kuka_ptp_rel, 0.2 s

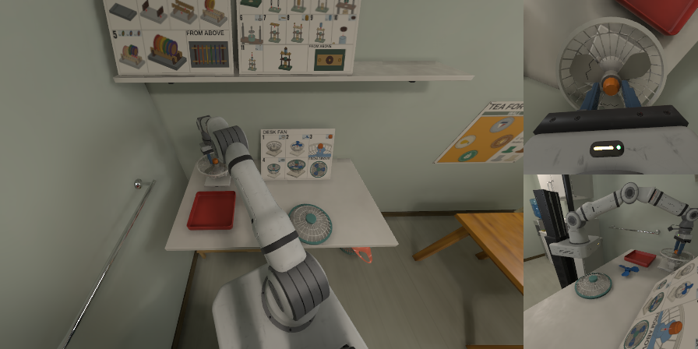R joints -4 63 50 0 67 -5, 788 55 140, 0 -1 -100, -17 99 0, 40. Torso joints 537. Base. Head -24 46. Camera -2 117 789, 64 -28 -72, -41 -91 0

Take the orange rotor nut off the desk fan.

PTP_REL {A1 -0.03, A2 0.25, A3 -0.46, A4 0.06, A5 0.33, A6 23.88}
